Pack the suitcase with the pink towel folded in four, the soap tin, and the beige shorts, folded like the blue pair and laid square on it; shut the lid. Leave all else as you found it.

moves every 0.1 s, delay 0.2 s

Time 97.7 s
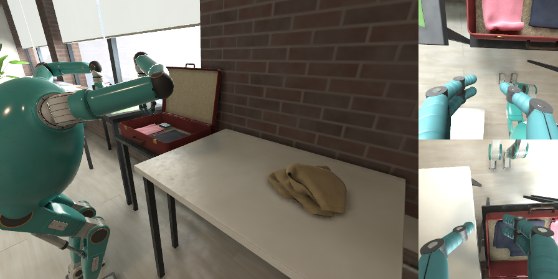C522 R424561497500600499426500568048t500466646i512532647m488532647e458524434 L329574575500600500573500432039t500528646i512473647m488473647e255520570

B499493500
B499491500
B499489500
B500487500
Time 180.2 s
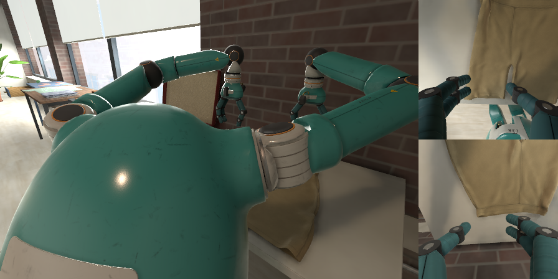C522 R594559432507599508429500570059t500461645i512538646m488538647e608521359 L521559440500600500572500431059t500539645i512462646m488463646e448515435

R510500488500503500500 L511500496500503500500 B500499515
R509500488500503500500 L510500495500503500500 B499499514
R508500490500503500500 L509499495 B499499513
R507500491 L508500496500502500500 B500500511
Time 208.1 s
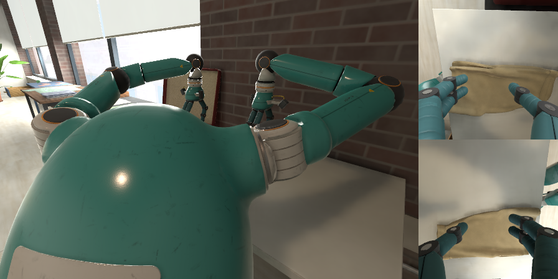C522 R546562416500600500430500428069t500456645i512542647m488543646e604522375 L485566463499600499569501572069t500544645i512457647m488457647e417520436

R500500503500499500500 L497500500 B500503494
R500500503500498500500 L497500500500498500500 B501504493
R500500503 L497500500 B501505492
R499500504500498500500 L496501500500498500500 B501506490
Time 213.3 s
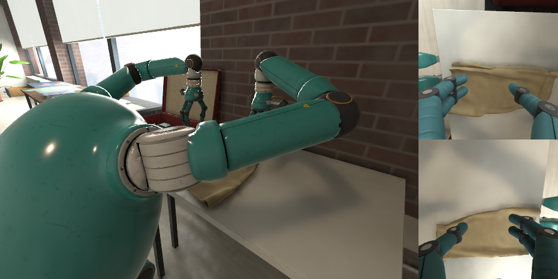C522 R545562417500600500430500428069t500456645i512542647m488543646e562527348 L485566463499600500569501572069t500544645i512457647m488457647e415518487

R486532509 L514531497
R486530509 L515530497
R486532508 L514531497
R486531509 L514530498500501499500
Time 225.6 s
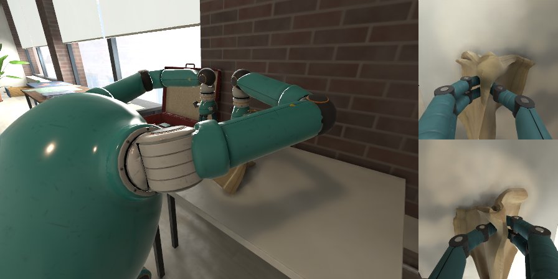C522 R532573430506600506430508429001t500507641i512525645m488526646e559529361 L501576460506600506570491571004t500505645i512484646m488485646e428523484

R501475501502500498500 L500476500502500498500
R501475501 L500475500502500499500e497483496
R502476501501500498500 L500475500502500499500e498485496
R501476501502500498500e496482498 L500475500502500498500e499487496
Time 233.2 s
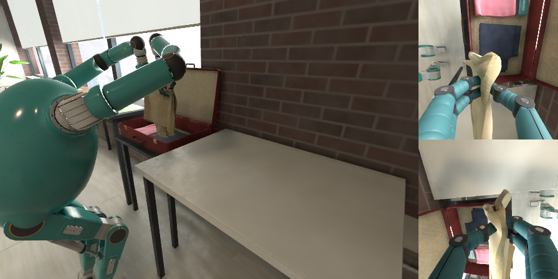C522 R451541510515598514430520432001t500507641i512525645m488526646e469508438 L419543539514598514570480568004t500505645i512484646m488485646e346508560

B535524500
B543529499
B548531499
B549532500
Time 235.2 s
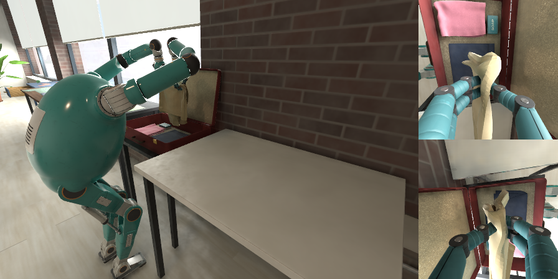C522 R461541561515598514429520432001t500507641i512525645m488526646e479508488 L429543590514598514570480568004t500505645i512484646m488485646e355508610

hold
hold
hold
hold
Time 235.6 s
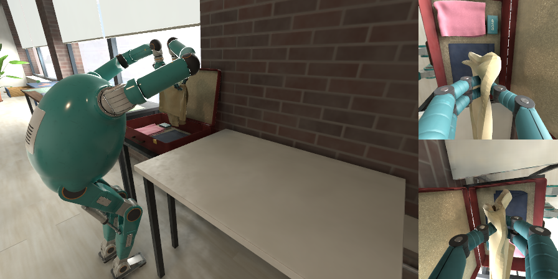C522 R461541561515598514430520432001t500507641i512525645m488526646e479508488 L429544590514598514570480568004t500505645i512484646m488485646e356508610

hold
hold
hold
hold
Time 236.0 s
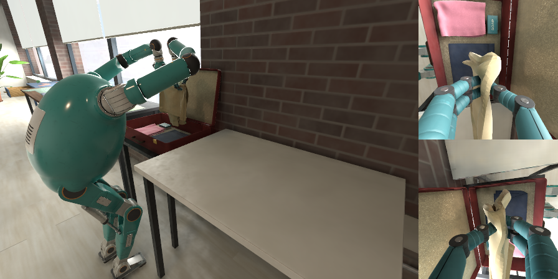C522 R461541561515598514430520432001t500507641i512525645m488526646e479508488 L429544590514598514570480568004t500505645i512484646m488485646e356508610

hold
hold
hold
hold
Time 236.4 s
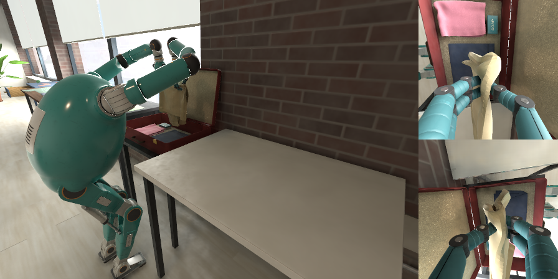C522 R461541561515598514430520432001t500507641i512525645m488526646e479508488 L429544590514598514570480568004t500505645i512484646m488485646e356508610

hold
hold
hold
hold
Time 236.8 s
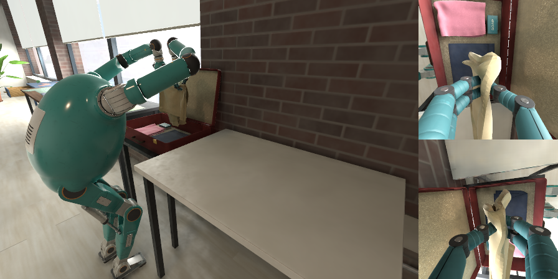C522 R461541561515598514430520432001t500507641i512525645m488526646e479508488 L429544590514598514570480568004t500505645i512484646m488485646e356508610

R502500510501500499500 L501500509501500499500
R505501520502499498500 L503500519502499498500
R506501524502499497500 L504501523503499497500
R506502522502499497500 L505501521503500497500
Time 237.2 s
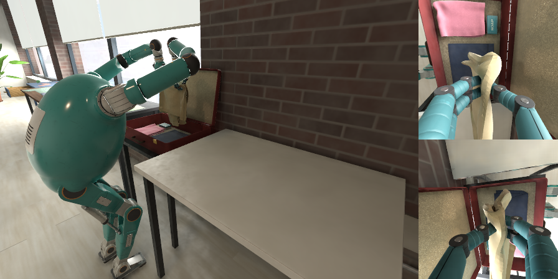C522 R462541564515598515430522432001t500507641i512525645m488526646e478509491 L430544592515598515570479568004t500505645i512484646m488485646e355508611

R507501520503499497500 L506501520503500497500
R509502520503500498500 L507501519503499497500
R509502519503500498500 L508502518503499497500
R510503518503499497500 L509502517
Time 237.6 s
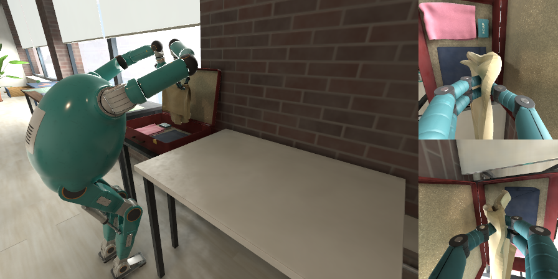C522 R465541573519596519432527432001t500507641i512525645m488526646e475510497 L432544602519596519568473568004t500505645i512484646m488485646e353510612

R512503516503499497500 L511503516502500498500
R513505515503500497500 L513504515503500497500
R514507516503500497500 L514507515504500496500
R515509516503500496500e498503505 L515509516504500496500
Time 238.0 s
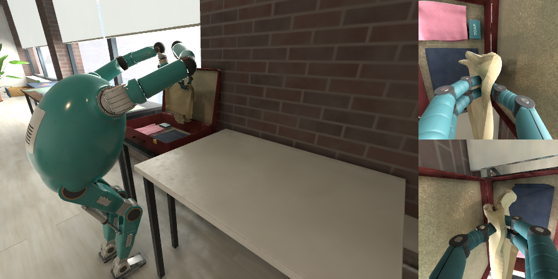C522 R470543581522595522433532433001t500507641i512525645m488526646e474511500 L437546609522595522567469567004t500505645i512484646m488485646e354511613

R514511515504500496500 L515511515503500497500
R512512513504500497500 L513512513503500497500m500516494
R509514509503500498500 L509514509503500497500
R505515505 L505515506
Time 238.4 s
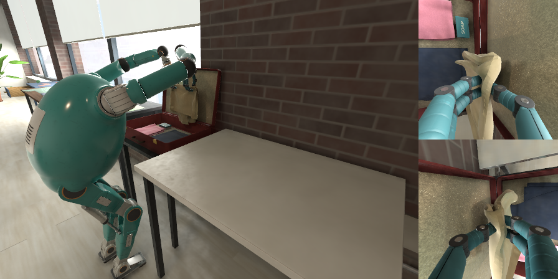C522 R476547588527592527435538434001t500507641i512525645m488525646e473514503 L443550616526593527565463566003t500505645i512484646m488485646e357515613

R503517503501500499500 L503517504501500499500
R502518502 L502519502
R502521502 L502521502
R501523501 L502522502
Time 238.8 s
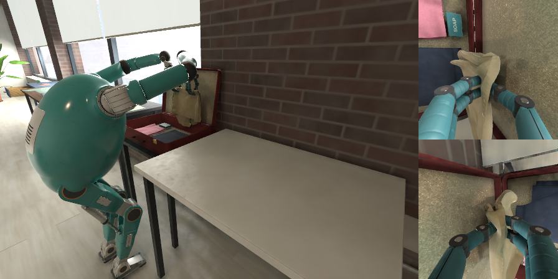C522 R478554591529591529436541435001t500507641i512525645m488525646e475518503 L446557619528591529565459565003t500505645i512484646m488485646e357518614

R500525501 L501525501
R500524500 L500524501
R500515500e502503498 L500515500
Re500499499 Le499498501
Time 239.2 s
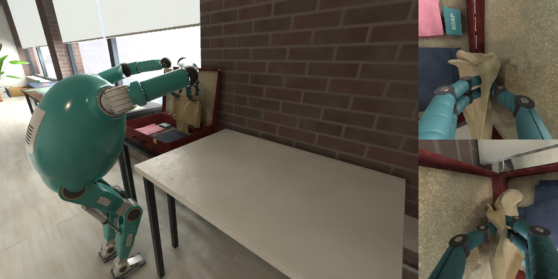C522 R479565592529591529436541435001t500507641i512525645m488525646e476523503 L446568619528591529565459565003t500505645i512484646m488485646e356524616

hold
hold
hold
R500500500
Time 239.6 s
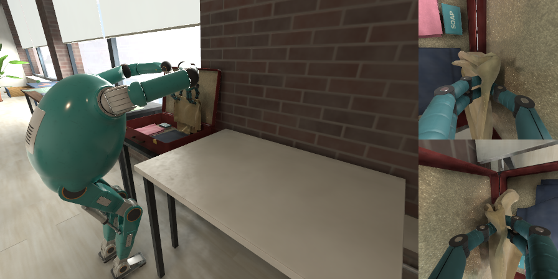C522 R479567592529591529436541435001t500507641i512525645m488525646e477523503 L446570619529591529565459565003t500505645i512485646m488485646e356523616

hold
hold
hold
hold
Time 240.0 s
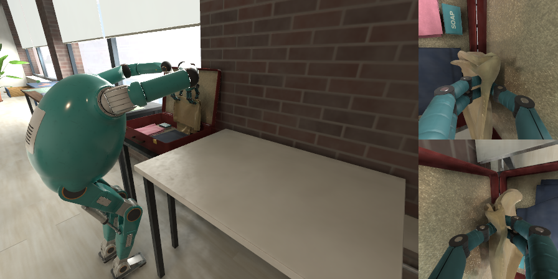C522 R479567592529591529436541435001t500507641i512525645m488525646e477523503 L446570619528591529565459565003t500505645i512485646m488485646e356523616

hold
hold
hold
hold
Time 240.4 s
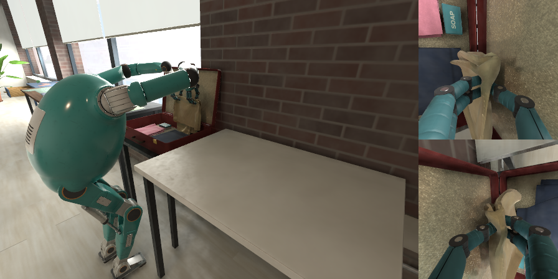C522 R479567592529591529436541435001t500507641i512525645m488525646e477523503 L446570619528591529565459565003t500505645i512485646m488485646e356523616

hold
hold
hold
hold
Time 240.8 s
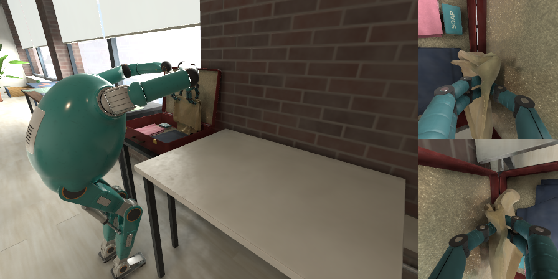C522 R479567592529591529436541435001t500507641i512525645m488525646e477523503 L446570619528591529565459565003t500505645i512485646m488485646e356523615

hold
hold
hold
hold
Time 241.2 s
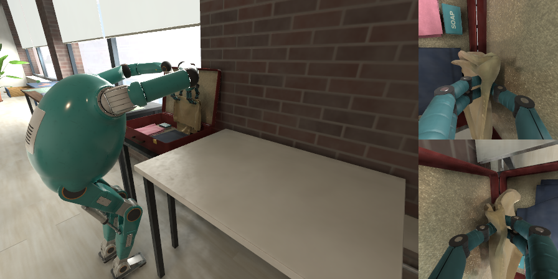C522 R479567592529591529436541435001t500507641i512525645m488525646e477523503 L446570619528591529565459565003t500505645i512485646m488485646e356523615

hold
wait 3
R499501499 L499501500
R497505496 L497505497
R495510493500499500500 L494511494
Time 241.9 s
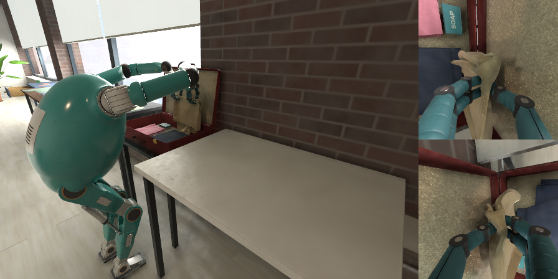C522 R479567591529591529436541435001t500507641i512525645m488525646e477523502 L446571619529591529565459565003t500505645i512485646m488485646e356523616

R493513492 L493513493
R493514492 L492513493
R493514492 L492513493
R493513492 L493514493
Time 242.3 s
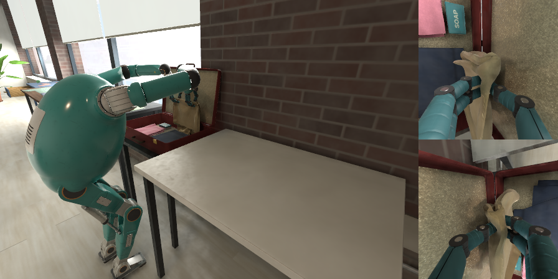C522 R476573588529591529436541435001t500507641i512525645m488525646e479526500 L443576616529591529565459565003t500505645i512485646m488485646e354525617

R493514493499500501500 L494515493499499500500
R494514493 L494515493
R494514493 L493514493
R493514493 L493514493
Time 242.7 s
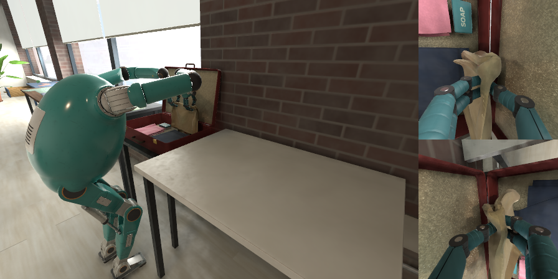C522 R473579585528592528436540434001t500507641i512525645m488525646e480528498 L441582613528592528564460565003t500505645i512485646m488485646e352528618

R493514492499500501500 L493514493499500501500
R493513492e502503497 L493514493
R493513492499500501500e502503497 L493513492499500501500
R492513492499500501500e502503497 L492512492499500501500
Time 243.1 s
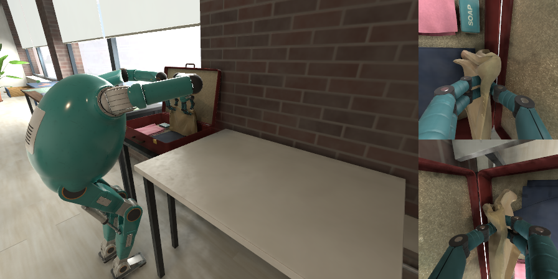C522 R470585582527592528435539434001t500507641i512525645m488525646e481531497 L437588610528592528564461566003t500505645i512485646m488485646e351531619

R492513491499500502500 L492512492499501501500
R492511491499500502500 L492512491499500501500
R491511491498500501500 L492512491498500502500
R491511490498500501500 L491511490
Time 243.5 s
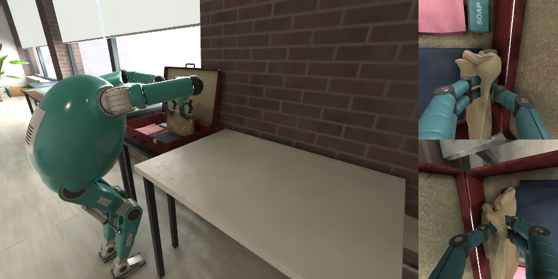C522 R467591578525593526435537434001t500507641i512525645m488525646e482532495 L434594606526593526565463566003t500505645i512485646m488485646e350533620

R491512490499500502500 L491511491499500501500
R492511490499500502500 L491511491498500502500
R492510491498500502500 L491511491498500502500
R491510491498500502500 L491510490498500502500e499500500
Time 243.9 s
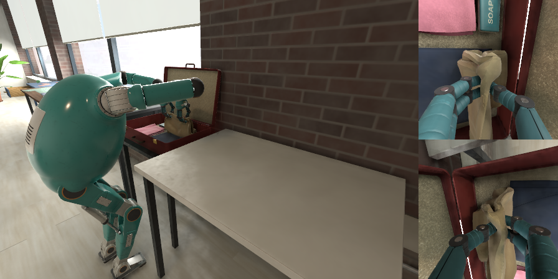C522 R463596574523594524434534433001t500507641i512525645m488525646e483535494 L430599602524594524566466567003t500505645i512485646m488485646e349535620

R490511490498500502500 L491510490498500502500
R491511490498500502500 L491510490498500502500
R491511490498500502500 L490511490498500502500
R491510490498500502500 L491510491499500502500
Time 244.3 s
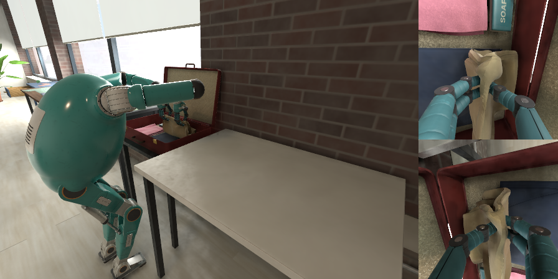C522 R459601569521595521433530432001t500507641i512525645m488525646e484537493 L426604597521595521567470568003t500505645i512485646m488485646e349536620

R491510490498500502500 L491510491499500502500
R491510490498500502500 L491510490498500502500
R491510490498500502500 L490510490498500502500
R491510490498500502500 L490510490498500502500
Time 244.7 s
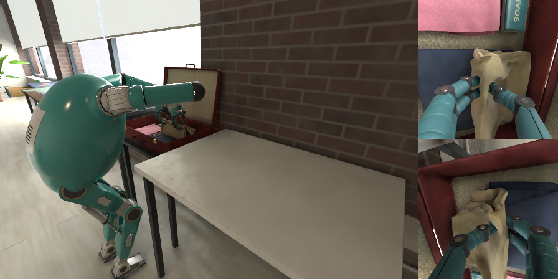C522 R455605565518597518432526431001t500507641i512525645m488525646e484539493 L422608593519596519568474569003t500505645i512485646m488485646e348539620

R491510490498500502500 L491510490497500502500
R490510490498499502500 L491510490497500502500
R490510490498500502500 L491510491498500502500
R490510490498500503500 L491510490498500503500
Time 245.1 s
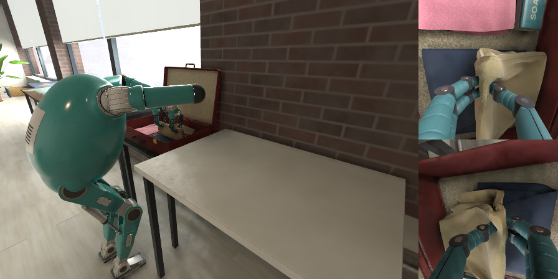C522 R451610561515598516432522430001t500507641i512525645m488525646e484541492 L418612588516598515568478570003t500505645i512485646m488485646e348541621

R491510490497500503500 L491510490498500503500
R491510490497500502500 L491510490498500502500
R490510490498500502500 L490510490497500502500
R491510490498500503500 L490510490497500503500e501502500
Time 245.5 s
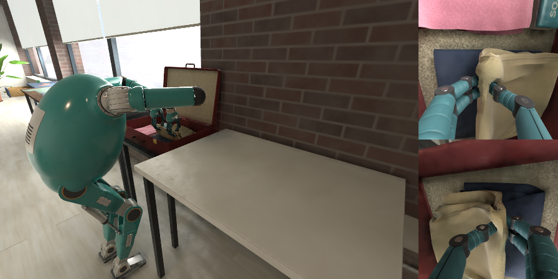C522 R447615556512599512431517430001t500507641i512525645m488525646e484544492 L414617584512599512569483570003t500505645i512484646m488485646e348544621

R491509489497500503500 L491509490497500503500
R491509489497500503500e500502500 L491509490497500503500
R490510490497500503500 L490509490497500503500
R491509491497500503500 L491509491498500502500
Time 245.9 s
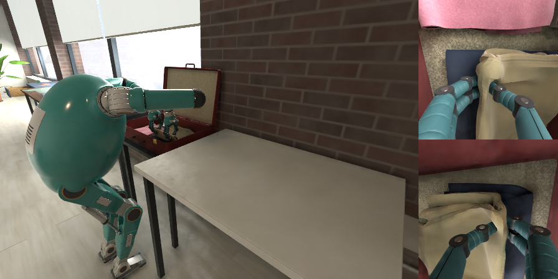C522 R442619551508599508430511429001t500507641i512525645m488525646e485546491 L410621579508599508570489571003t500505645i512484646m488485646e348546621

R495506494 L494506494499500501500
R498502497
hold
Rm500485495
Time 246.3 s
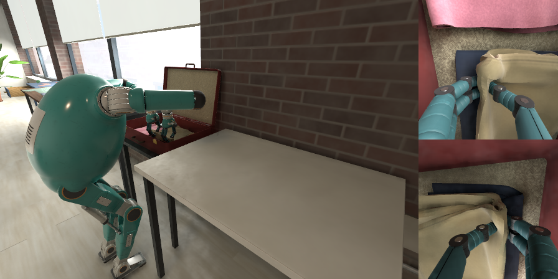C522 R440622549505600506430508429001t500507641i512525645m488526646e484548491 L407624577506600506570492571003t500505645i512484646m488485646e348548620

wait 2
R499500498 L499501499499500501500
R497501497499500501500 L497501497
R496501496 L496501496499501501500
R496501496499500501500 L496502496499501501500
